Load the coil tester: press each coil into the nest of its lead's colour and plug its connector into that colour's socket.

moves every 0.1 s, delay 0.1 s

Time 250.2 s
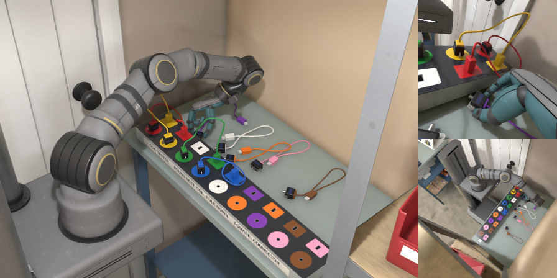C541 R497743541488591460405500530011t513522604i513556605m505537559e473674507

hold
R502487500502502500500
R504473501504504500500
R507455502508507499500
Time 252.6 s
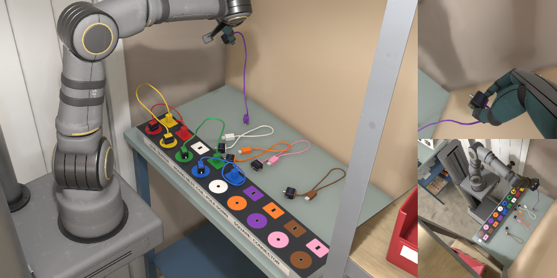C541 R516669544528591530464481591012t514522604i513556605m505537556e450624466

R532487473508522498500
R533492471507522498500
R535495469506523498500
R535498469505523498500
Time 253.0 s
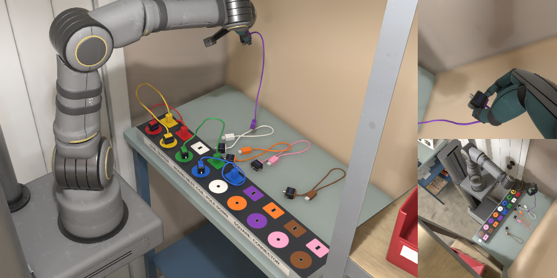C541 R527665535537588530487473595012t514522604i513556605m505537556e450622456

R536499468504523497500
R536500468504523497500
R536500468504523497500
R537500468503523496500
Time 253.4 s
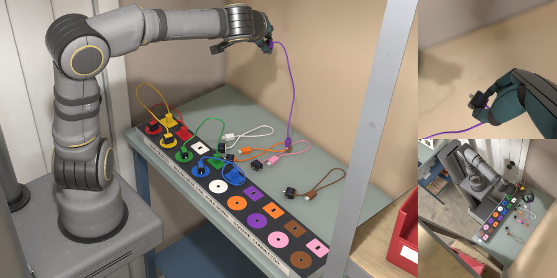C541 R539664525547585523511468594012t514522604i513556605m505537556e449622450

R537500468503522496500
R537500468502522495500t499505499i500495499
R537501467502522495500
R537501467502523495500
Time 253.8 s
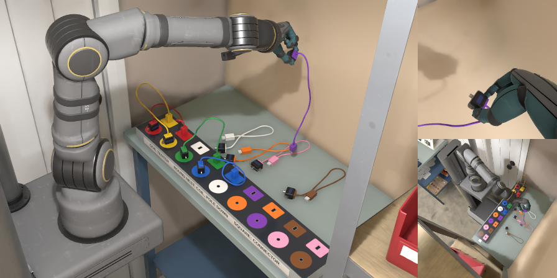C541 R551664514556582513533464587012t513522604i513556605m505537556e449622449

R538502467501523494500
R538502468501522493500t500505499i501495499
R537502469500521493500t500506499i501494499
R533503473500519493500t500507499i501493499m500501499
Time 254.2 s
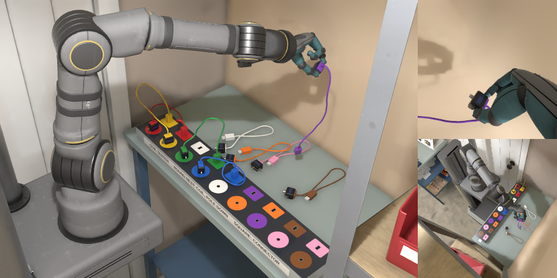C541 R564665502563578499551459576011t513522604i513556605m505537556e450622453

R529504476499517494500t501506499i501494499
R525508478499515496500t501508498i501492498e508506528
R524518480498516497500t501504499i501495499m500500499e507512548
R523527481496518497500t500505499m500499500
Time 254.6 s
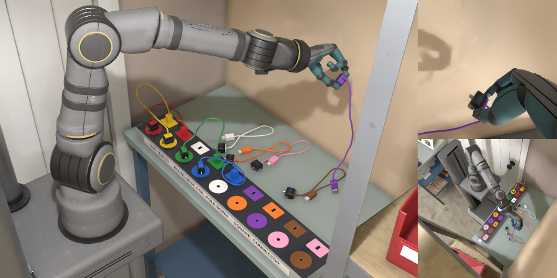C541 R573667494565575486563457565011t513523604i513556605m505538555e454623460

R517534484494520498500t500506499i501494499
R508540488493521500500t500508498i501493498
R499542491493521503500i501492498m500501499
R493541492493521505500t500507498i500493498
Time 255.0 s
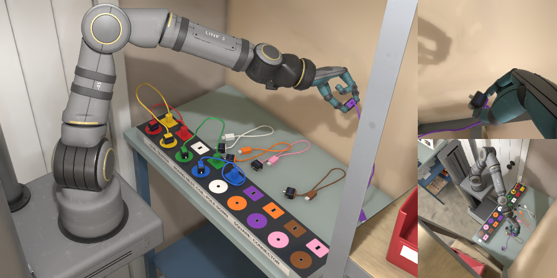C541 R578679488560573467576461552011t513522605i513556605m505537555e455631482

R490536492494522508500t500506499i500494499
R488531492496522509500t500505499i500495499
R488526492497522510500t500506499i501494499m500499501
R487523491498522510500t500507498i501493498
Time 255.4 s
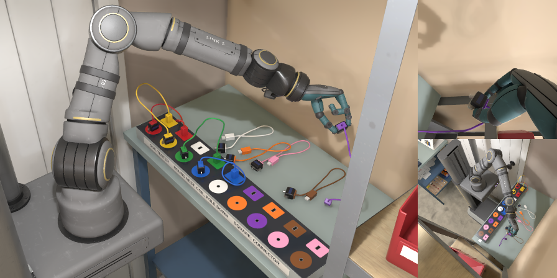C541 R574691485544574450589470533012t513522604i512556605m505538554e456638491

R486521490498522510500t500505499i501496499
R484520490498523510500m500500501
R483519489498523509500
R483518488498523508500i500495499m500500501
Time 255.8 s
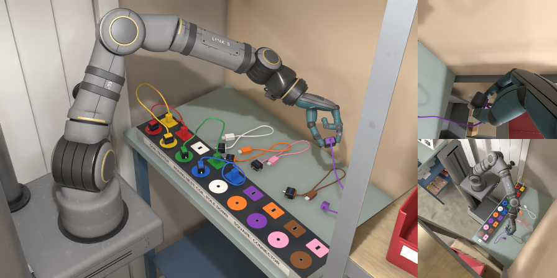C541 R569698481521577439598481510012t513522604i513556605m505537555e460639492

R483516487498523507500
R482515486498524507500m500500501
R482513486498524507500i501495499
R481512486498524506500
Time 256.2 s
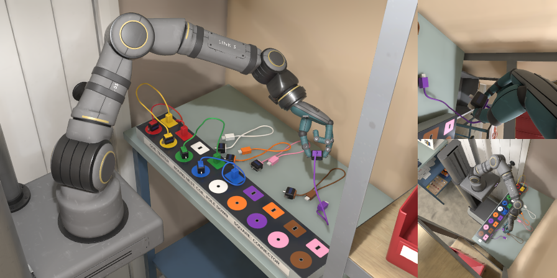C541 R562704477497576435598489483011t513522604i512556605m505537556e463643495

R481511486497524506500
R480511485497524506500
R479511484496523506500
R478510483496523506500
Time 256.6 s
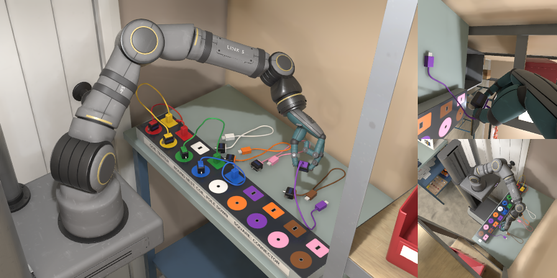C541 R554708472474573437590495457012t513522604i513556605m505537556e468648497

R476510482494523507500
R475510482493522508500
R473512481492521509500
R471514479490519510500
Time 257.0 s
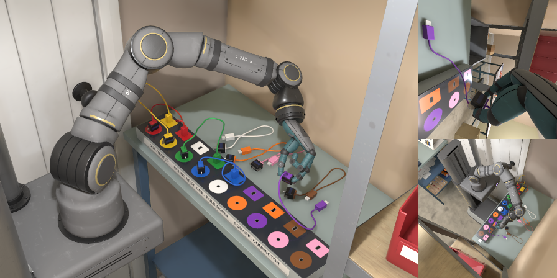C541 R546711467453566442577498436012t513522604i513556605m505537556e472652498

R470520479489516512500
R470527479488512514500
R476533483490508513500
R483535489493504512500
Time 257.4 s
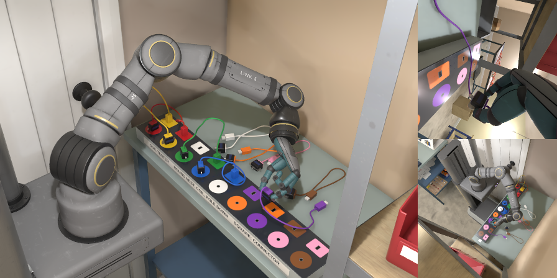C541 R535718460435551444565498424012t513522604i513556605m505537556e476658499

R491527494496502508500
hold
R499506499
hold
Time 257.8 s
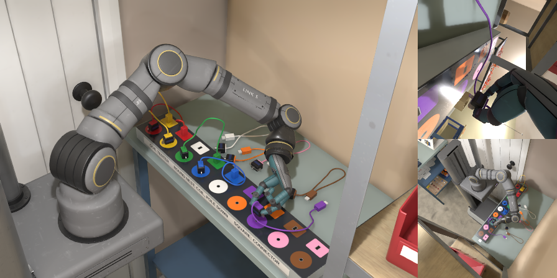C541 R532726458429542443563500422012t513522604i513556605m505537556e479665500

hold
hold
R501503499499500501500
R501507499499500502500
R501509500499500503500
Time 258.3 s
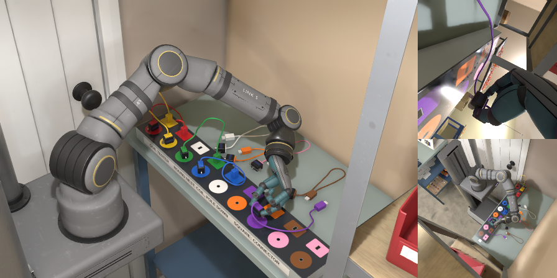C541 R532726458429542443563500422012t513522604i513556605m505537556e479665500

R500508500
R500507500
R500506500
R500506500
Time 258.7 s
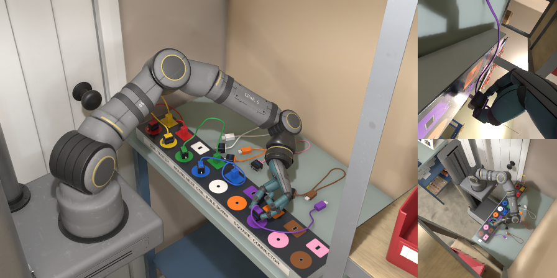C541 R532729458428540443562501422012t513522604i513556605m505537556e480668500

R500506499501499499500
R500504499505499494500
R500501499510500488500
R500498499513500483500
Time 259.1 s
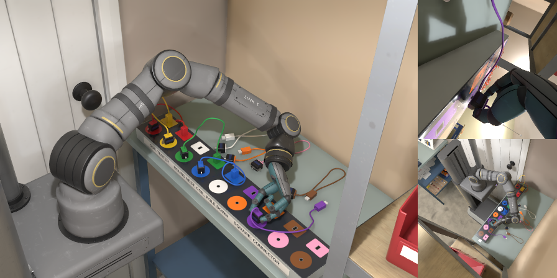C541 R532731458429542443563501422011t513522604i513556605m505537556e480668501

R499497499515500481500
R499497499515500481500
R499497499516500481500
R499498499516500481500
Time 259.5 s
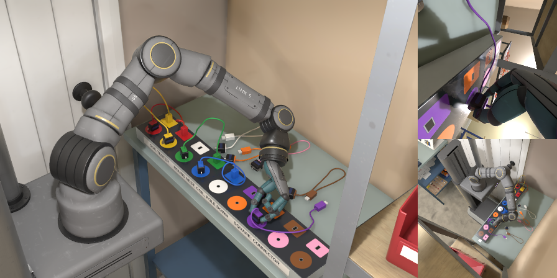C541 R532731458440563451563501423012t512522604i513556605m505537556e475658500

R498497498516500481500
R498498498515500481500
R498498498515501481500t502505499
R498498498515501481500t502504500
